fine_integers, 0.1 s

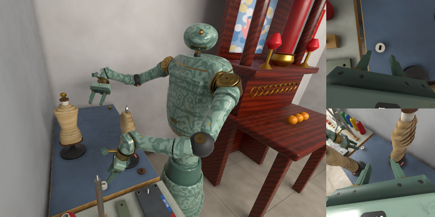R 538 -251 1086, 49 59 -65, 77 -64 0, 54. L 568 113 873, 42 -17 -89, -35 -94 1, 52. Base. Camera 696 691 1485, -51 -76 -42, -85 52 8
53801,-25089,108573,-23216,-10919,-10742,5426,56786,11320,87321,29241,-5253,6935,5243,0,0,0

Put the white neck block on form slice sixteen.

53812,-25091,108566,-23215,-10917,-10738,5426,58166,10959,85271,29241,-5256,6934,5242,0,3,0
